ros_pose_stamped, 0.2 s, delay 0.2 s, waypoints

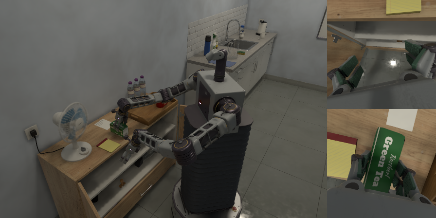R 675 -258 889, 21 -23 -95, -71 -70 1, 64. L 641 43 850, 45 -22 -87, -43 -91 1, 112. Camera 597 1274 1940, -15 -85 -51, -99 17 0
right_pose: {position: {x: 0.6754, y: -0.2579, z: 0.8885}, orientation: {x: 0.910, y: -0.382, z: 0.146, w: 0.067}}
right_gripper: {position: 0.0644}
left_pose: {position: {x: 0.6406, y: 0.0434, z: 0.8502}, orientation: {x: 0.943, y: -0.210, z: 0.251, w: 0.059}}
left_gripper: {position: 0.1120}

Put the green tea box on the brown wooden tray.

right_pose: {position: {x: 0.6417, y: -0.2921, z: 0.9512}, orientation: {x: 0.910, y: -0.382, z: 0.145, w: 0.065}}
right_gripper: {position: 0.0550}
left_pose: {position: {x: 0.6406, y: 0.0431, z: 0.8504}, orientation: {x: 0.941, y: -0.215, z: 0.255, w: 0.059}}
